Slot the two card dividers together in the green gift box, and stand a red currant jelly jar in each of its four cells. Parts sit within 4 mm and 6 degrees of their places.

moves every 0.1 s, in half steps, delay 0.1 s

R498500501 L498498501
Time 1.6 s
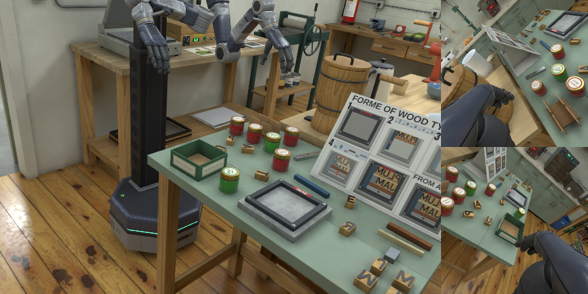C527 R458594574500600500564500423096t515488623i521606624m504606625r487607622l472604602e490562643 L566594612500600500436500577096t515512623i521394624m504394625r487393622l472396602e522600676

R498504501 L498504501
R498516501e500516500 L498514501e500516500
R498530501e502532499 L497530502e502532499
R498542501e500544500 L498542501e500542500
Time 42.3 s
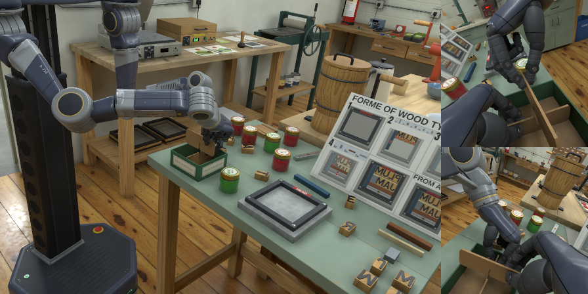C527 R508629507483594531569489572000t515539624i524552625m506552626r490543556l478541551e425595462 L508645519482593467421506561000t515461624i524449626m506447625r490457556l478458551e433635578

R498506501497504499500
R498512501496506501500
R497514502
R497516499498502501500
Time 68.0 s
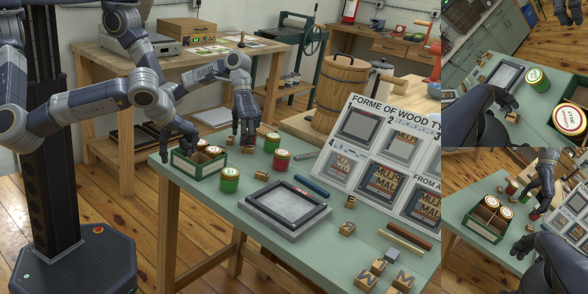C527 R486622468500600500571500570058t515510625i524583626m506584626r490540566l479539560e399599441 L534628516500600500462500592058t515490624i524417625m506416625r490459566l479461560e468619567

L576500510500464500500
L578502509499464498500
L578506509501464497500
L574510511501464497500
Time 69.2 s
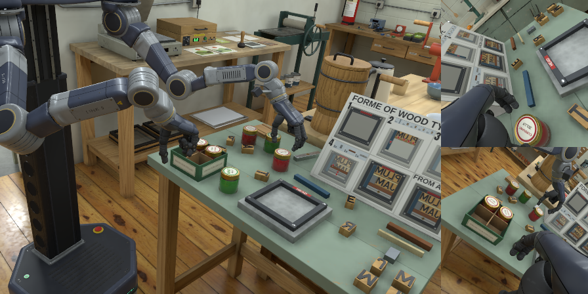C527 R486622468500600500571500570058t515510625i524583626m506584626r490540566l479539560e399599441 L569632521500600500418500558058t515490624i524417625m506416625r490459566l479461560e481605563

L497514499
L498526501
L497532502
L497530502
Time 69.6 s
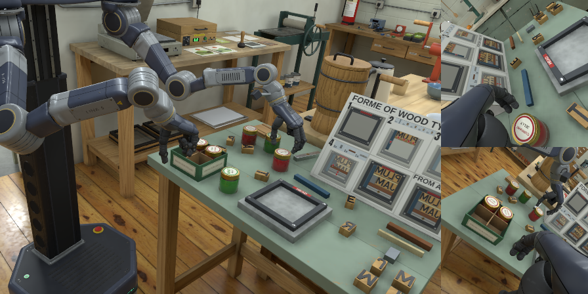C527 R486622468500600500571500570058t515510625i524583626m506584626r490540566l479539560e399599441 L569635520500600500418500558058t515490624i524417625m506416625r490459566l479461560e480606564

L497518502
hold
hold
hold
hold
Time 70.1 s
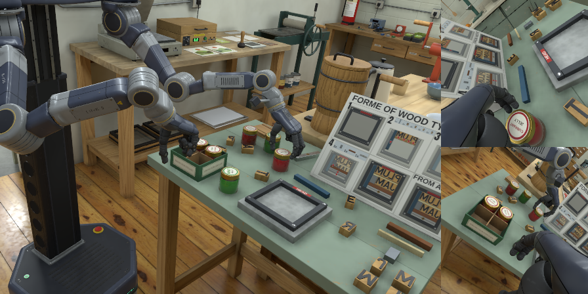C527 R486622468500600500571500570058t515510625i524583626m506584626r490540566l479539560e399599441 L569640521500600500418500558058t515490624i524417625m506416625r490459566l479461560e479608564

hold
L496498501
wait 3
Lt500495500i500505500m500505500
hold
Lt500495500i500505500m500505500
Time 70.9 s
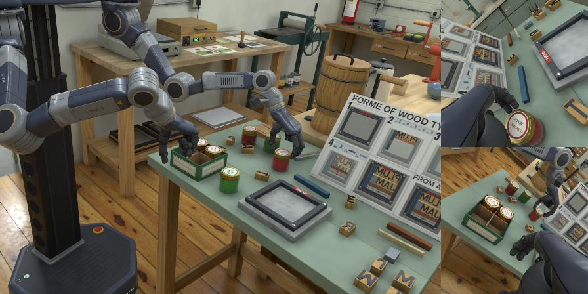C527 R486622468500600500571500570058t515510625i524583626m506584626r490540566l479539560e399599441 L569640521500600500418500558058t515490624i524417625m506416625r490459566l479461560e479608564

Lt500501500i499500500m500502500
Lt501484498i499508499m500508498r500500499l500500499
Lt502466491i499517497m500516495r500500497l500500497
Lt504454484i498524495m499522493
Li498523495m499522493r500500497
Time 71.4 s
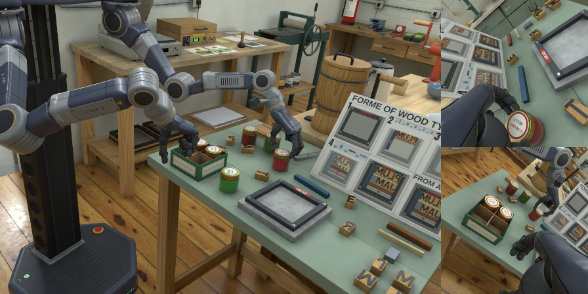C527 R486622468500600500571500570058t515510625i524583626m506584626r490540566l479539560e399599441 L569640521500600500418500558048t515484624i524422625m507421625r490459564l479461558e479608564

Lt504455483i498525494m499524492r500500497l501499497
hold
Lr500500497
Li497525494r500500497l500500498
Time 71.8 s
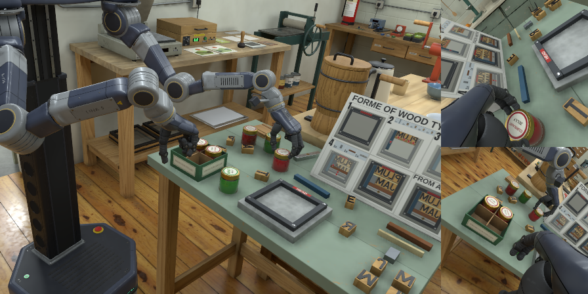C527 R486622468500600500571500570058t515510625i524583626m506584626r490540566l479539560e399599441 L569640521500600500418500558047t515483624i525422625m506421625r490459561l479460555e479608564

hold
Lr500499497l500500498
L497484499
L496460501500502500500
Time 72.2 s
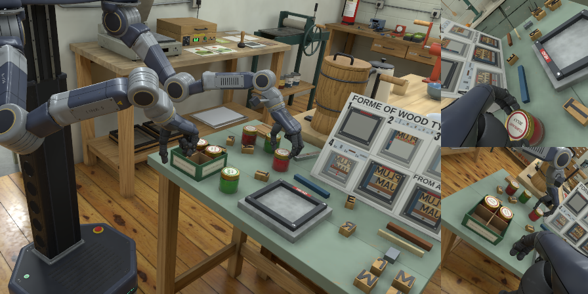C527 R486622468500600500571500570058t515510625i524583626m506584626r490540566l479539560e399599441 L569640521500600500418500558047t515483624i524422625m506421625r491459558l479460553e479608564

L480436499500508500500r499499499l500499499
L455420496500520500500
L432418494500528500500
L419426493500532500500
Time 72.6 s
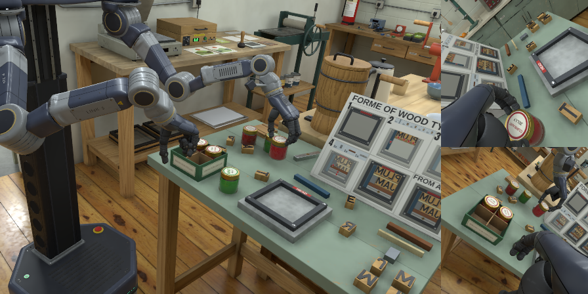C527 R486622468500600500571500570058t515510625i524583626m506584626r490540566l479539560e399599441 L563626520500600500425500566047t515483624i524422625m506421625r490458556l478459551e479607564

L411444491500534500500r500499499l500499499
L402464490501534502500
L395480490501534502500
L391492490499534503500
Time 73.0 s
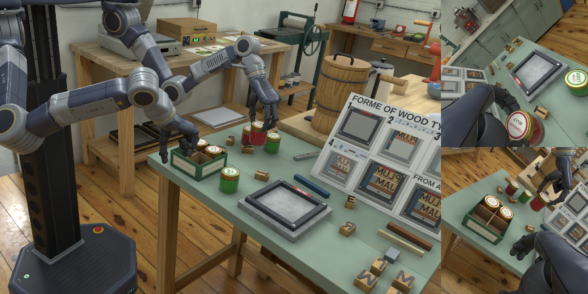C527 R486622468500600500571500570058t515510625i524583626m506584626r490540566l479539560e399599441 L543615518501600500443500582047t515483624i524422625m506421625r490457556l478458551e476611564

L391498490499532503500
L391500490501532502500
L391500490501532502500
L392502489499532503500
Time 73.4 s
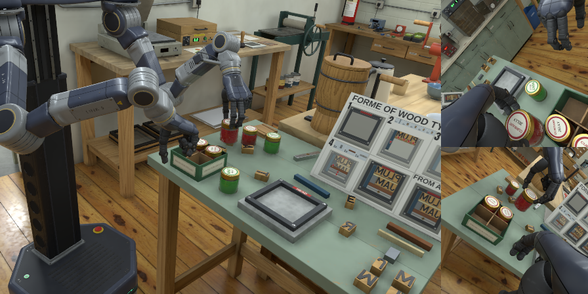C527 R486622468500600500571500570058t515510625i524583626m506584626r490540566l479539560e399599441 L520615516501600500464500593047t515483624i524422625m506421625r490457556l478458551e468618565

L392508489499532503500
L395514490501532502500
L408518491501528502500
L429520494500522500500
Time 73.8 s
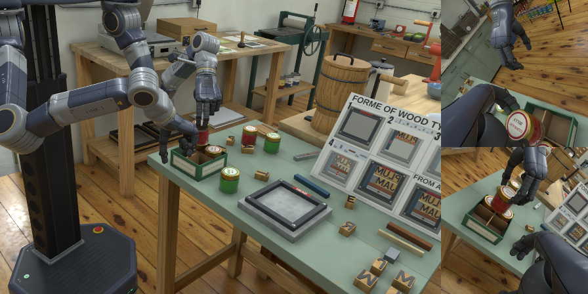C527 R486622467500600500571500570058t515510625i524583626m506584626r490540566l479539560e399599441 L497617513501600500487500599047t515483624i524422625m506421625r490457556l478458551e459624566

L456514498500514500500
L481506500
hold
L498498501499500503500
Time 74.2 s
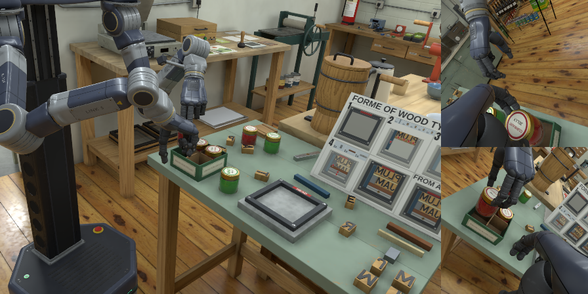C527 R486622467500600500571500570058t515510625i524583626m506584626r490540566l479539560e399599441 L490620513501600500495500600047t515483624i524422625m506421625r490457556l478458551e454627568

hold
hold
L498508501
L500516500
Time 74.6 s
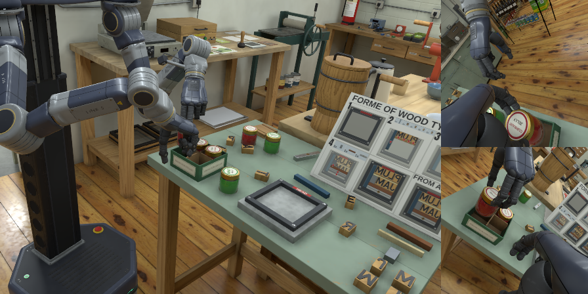C527 R486622467500600500571500570058t515510625i524583626m506584626r490540566l479539560e399599441 L490620512500600500496500600047t515483624i524422625m506421625r490457556l478458551e454627568

L498518501
L498518501
L498524501
L498528501
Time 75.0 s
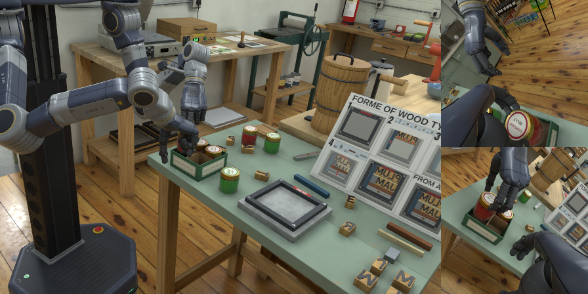C527 R486622467500600500571500570058t515510625i524583626m506584626r490540566l479539560e399599441 L490625512500600500496500600047t515483624i524422625m506421625r490457556l478458551e451629570

L499534503
L499536503
L498538501
L498536501
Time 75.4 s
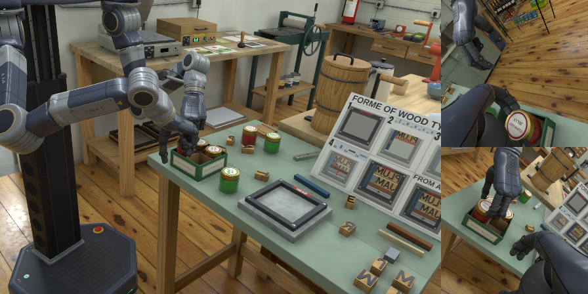C527 R486622467500600500571500570058t515510625i524583626m506584626r490540566l479539560e399599441 L490633512499600500496500600047t515483624i524422625m506421625r490457556l478458551e447631573

L498526501
L497516502
L498508501499500498500t505455483i497526494
hold
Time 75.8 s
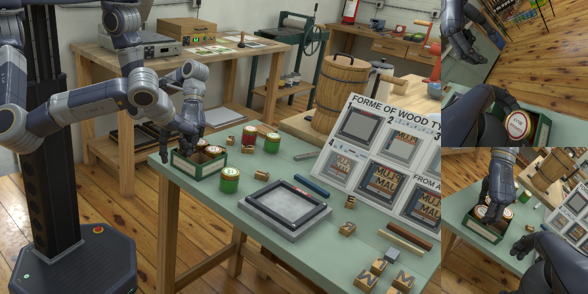C527 R486622467500600500571500570058t515510625i524583626m506584626r490540566l479539560e399599441 L490639512500600500495500600047t515483624i524422625m506421625r490457556l478458551e443632575

hold
Lt504465490i497519496m500518495
Lt501487498i499507499m500506499
Lt500501500i500499500m500499500
Lt500502500i501498500m500498500
Lt500503500i500497500m500497500
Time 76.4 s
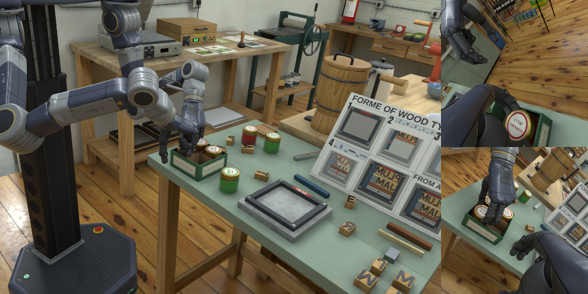C527 R486622467500600500571500570058t515510625i524583626m506584626r490540566l479539560e399599441 L490639512500600500496500600049t515485624i524421625m506420625r490457556l478458551e443632575

Lt500503500i500496500m500496500
Lt500508499i500494500m500493500r500502504l500502504
Lt500504500i500496500m500496500r500501503l500501503
Lt500502500i499500500m501500500r500502507l501502506
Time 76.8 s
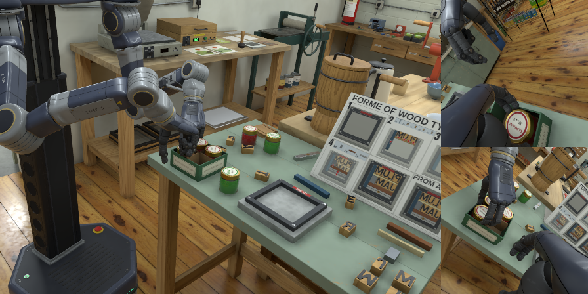C527 R486622467500600500571500570058t515510625i524583626m506584626r490540566l479539560e399599441 L490639512500600500496500600061t515491624i524415625m506414625r490458557l478459552e442633575

Lt500498500m500503500r500501504l501501503
Lt500498500l500500502
Li500501500r500500502l500500502
L499496503r500500502
L504476507r500500502
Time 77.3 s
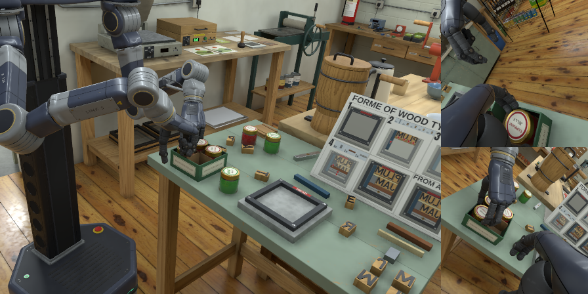C527 R486622467500600500571500570058t515510625i524583626m506584626r490540566l479539560e399599441 L490639512500600500496500600059t515490624i523416625m506416625r490460562l478460556e442633575

L513456516r500500502l501500502
L537454535500496500500r500500502
L560462556
L573474567500496500500
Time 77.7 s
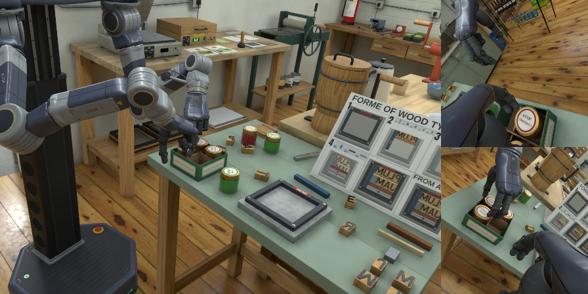C527 R486622467500600500571500570058t515510625i524583626m506584626r490540566l479539560e399599441 L494632516500600500494500600059t515490624i524416625m506416625r490460565l479461559e448631573

L575486571500494500500
L575494571500494500500
L576496572
L575498571502496499500
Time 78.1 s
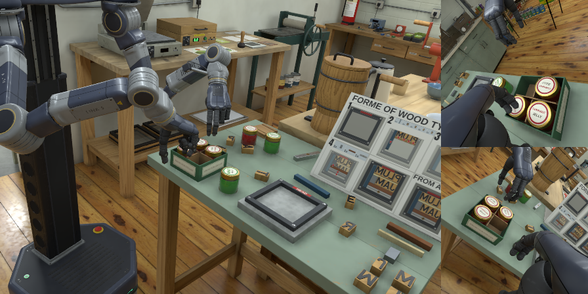C527 R486622468500600500571500570058t515510625i524583626m506584626r490540566l479539560e399599441 L511628531500600499491501600059t515490624i524416625m506416625r490460566l479461559e457627574

L575498571502494499500
L575500571500494500500
L575502571500494500500
L574508569
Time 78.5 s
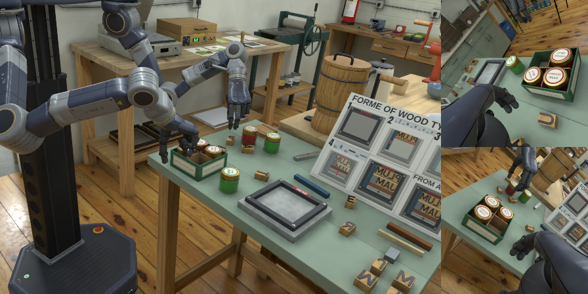C527 R486622468500600500571500570058t515510625i524583626m506584626r490540566l479539560e399599441 L526628545500600500488500599059t515490624i524416625m506416625r490460566l479461559e467621578

L570514564501496497500
L554516550501496497500
L537514535502496499500
L516506518
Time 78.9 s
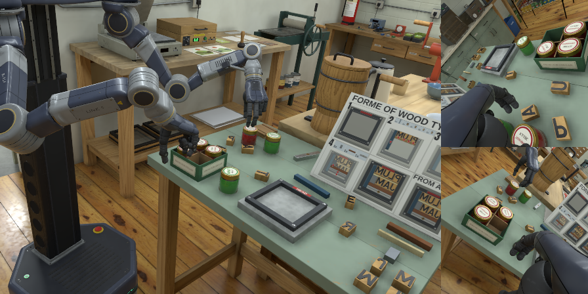C527 R486622468500600500571500570058t515510625i524583626m506584626r490540566l479539560e399599441 L543631560500600499484500599059t515490624i524416625m506416625r490460566l479461559e476615584

L503500505
hold
hold
hold
hold
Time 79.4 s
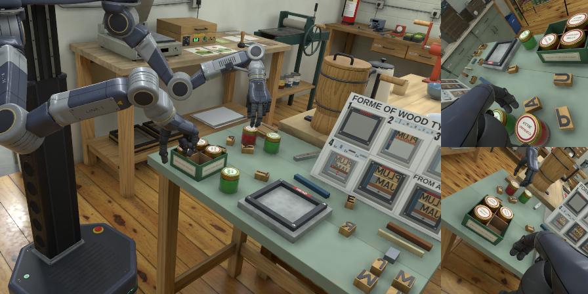C527 R486622468500600500571500570058t515510625i524583626m506584626r490540566l479539560e399599441 L546632563500600500483500599059t515490624i524416625m506416625r490460566l479461559e477614585

hold
L496498498
hold
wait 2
L498514501
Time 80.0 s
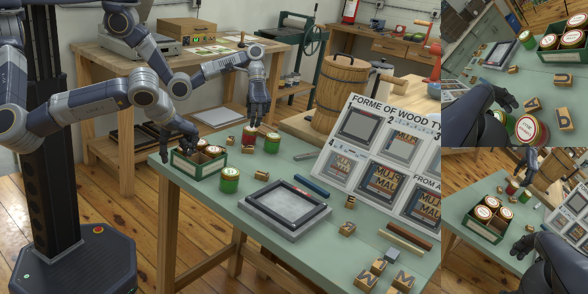C527 R486622468500600500571500570058t515510625i524583626m506584626r490540566l479539560e399599441 L546632562500600500483500599059t515490624i524416625m506416625r490460566l479461559e477614585

L500528500
L497534499
L497530499
L497518499
